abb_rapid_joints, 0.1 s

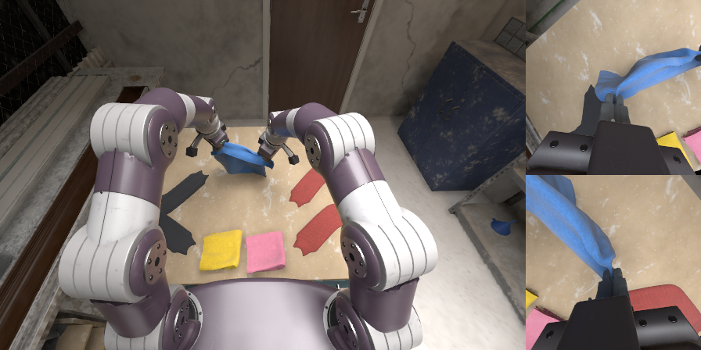R joints -17 27 32 68 5 32 -41, 573 -17 994, 31 15 -94, 79 -59 17, 5. L joints -5 18 30 77 -4 33 -34, 576 156 1046, 37 1 -93, -62 -75 -25, 4. Torso joints 730. Base. Head 0 52. Camera 19 0 1599, 61 0 -79, 0 -100 0
T_ROB_R: MoveAbsJ [-17.5,27.4,32.3,68.1,5.0,32.2,-41.2], vmax, fine, tool0;
T_ROB_R: g_MoveTo 5.1;
T_ROB_L: MoveAbsJ [-4.6,18.3,29.9,77.0,-3.7,33.3,-34.2], vmax, fine, tool0;
T_ROB_L: g_MoveTo 3.6;
Set_torso [730.0];
Set_base [0.0,0.0,0.0];
Set_head [0.0,51.9];

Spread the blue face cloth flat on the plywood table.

T_ROB_R: MoveAbsJ [-19.3,26.4,34.2,72.1,2.3,34.1,-34.3], vmax, fine, tool0;
T_ROB_R: g_MoveTo 0.0;
T_ROB_L: MoveAbsJ [-4.5,16.6,32.4,81.8,-2.9,34.4,-34.2], vmax, fine, tool0;
T_ROB_L: g_MoveTo 1.7;
